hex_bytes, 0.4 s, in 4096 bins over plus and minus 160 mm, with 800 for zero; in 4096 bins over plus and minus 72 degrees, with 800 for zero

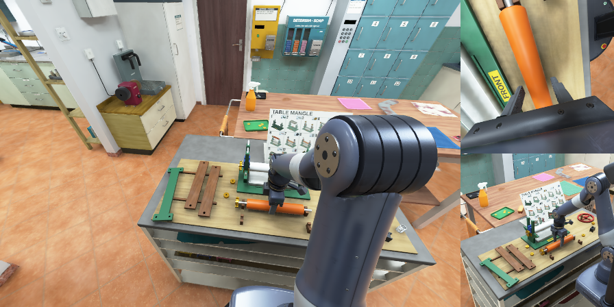R 165 615 394, 0 100 0, -13 0 -99, 56. Base. Camera 662, 0 66 75, 100 0 0

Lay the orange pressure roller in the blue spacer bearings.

7FE7FD89A8008008007D3800800800
